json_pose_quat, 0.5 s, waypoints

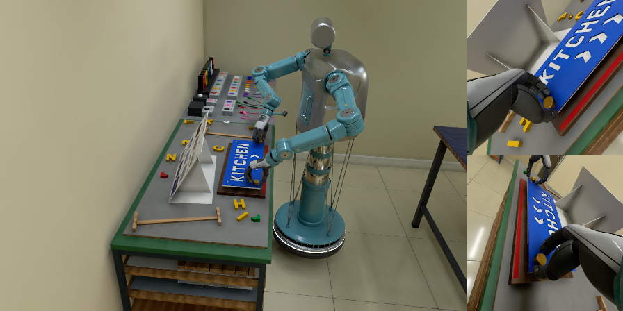R 376 84 900, 3 2 -100, 69 73 4, 35, tips 15 21 124, 23 71 126, 6 72 125. L 449 468 898, 3 0 -100, -92 40 -3, 35, tips 15 -22 125, 24 -72 125, 6 -72 125. Base. Camera 686 1811 1820, -8 -86 -50, -100 8 2
{"right": {"position": [0.376, 0.084, 0.900], "rotation": [0.012, 0.370, 0.929, 0.014], "gripper": 0.035, "thumb": [0.015, 0.021, 0.124], "index": [0.023, 0.071, 0.126], "middle": [0.006, 0.072, 0.125]}, "left": {"position": [0.449, 0.468, 0.898], "rotation": [0.010, -0.549, 0.836, -0.009], "gripper": 0.035, "thumb": [0.015, -0.022, 0.125], "index": [0.024, -0.072, 0.125], "middle": [0.006, -0.072, 0.125]}, "base": [0.000, 0.000, 0.000]}

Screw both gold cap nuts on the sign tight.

{"right": {"position": [0.376, 0.084, 0.899], "rotation": [0.001, 0.063, 0.998, 0.014], "middle": [0.006, 0.071, 0.125]}, "left": {"position": [0.449, 0.466, 0.898], "rotation": [0.012, -0.773, 0.634, -0.011], "gripper": 0.036}}
